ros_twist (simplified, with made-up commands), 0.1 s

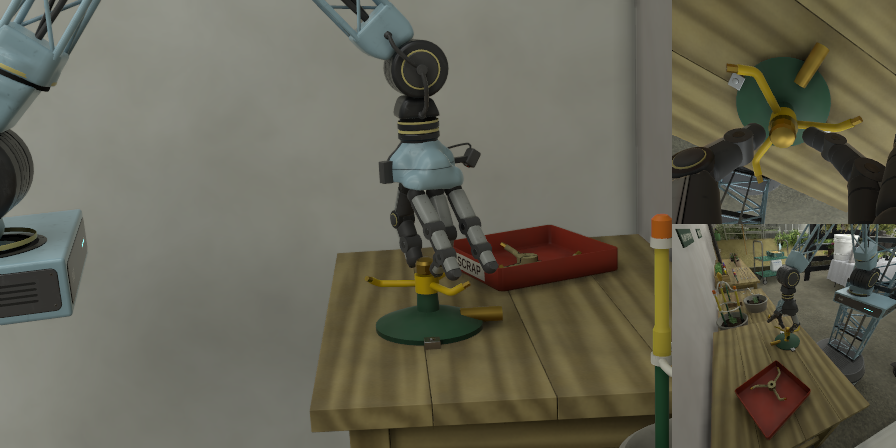R 676 -54 109, 0 0 -100, 24 -97 0, 40, tips 0 -32 176, 30 122 160, 0 31 178, -30 124 157. Camera 308 -1335 466, 18 96 -22, 98 -20 -8

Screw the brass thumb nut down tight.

twist: {linear: {x: -0.001, y: 0.004, z: 0.008}, angular: {x: 0.04, y: 0.04, z: 1.81}}
gripper: {position: 0.040}
thumb: {thumb_x: 0.000, thumb_y: 0.000, thumb_z: 0.000}
index: {index_x: 0.000, index_y: 0.000, index_z: 0.000}
middle: {middle_x: 0.000, middle_y: 0.000, middle_z: 0.000}
ring: {ring_x: 0.000, ring_y: 0.000, ring_z: 0.000}
